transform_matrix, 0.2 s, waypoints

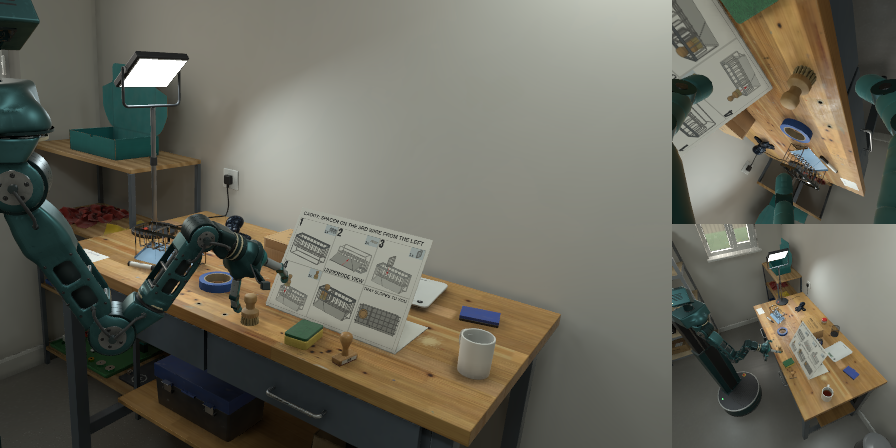R 481 258 166, 11 64 -76, -99 -3 -17, 131, tips 0 -74 153, 64 37 153, -64 37 153. Base. Camera 616 -1030 704, 4 96 -28, 100 -2 7
matrix: 0.129 -0.985 0.111 0.481 -0.765 -0.027 0.643 0.258 -0.630 -0.168 -0.758 0.166; gripper: 0.131; thumb: 0.000 -0.074 0.153; index: 0.064 0.037 0.153; middle: -0.064 0.037 0.153
base: 0.000 0.000 0.000

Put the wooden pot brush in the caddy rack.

matrix: -0.136 -0.989 -0.050 0.482 -0.777 0.075 0.624 0.308 -0.614 0.124 -0.780 0.136; gripper: 0.104; thumb: 0.000 -0.064 0.152; index: 0.049 0.028 0.153; middle: -0.049 0.028 0.153
